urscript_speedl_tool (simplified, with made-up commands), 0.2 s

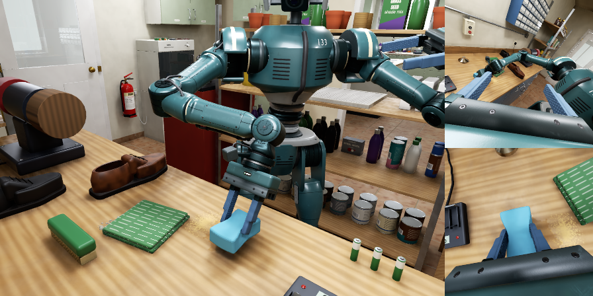R 32 381 525, -34 86 -39, -76 -1 65, 45. L 377 47 666, -97 20 13, 9 -22 97, 110. Camera 1344, 0 37 93, 100 -1 0

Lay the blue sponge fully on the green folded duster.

right: speedl(in_tool([0.046, 0.145, 0.026, 0.08, 0.00, -0.15]), a=5)
right: rq_move(155)
left: speedl(in_tool([0.000, 0.000, -0.001, 0.00, 0.00, 0.00]), a=5)
left: rq_move(0)
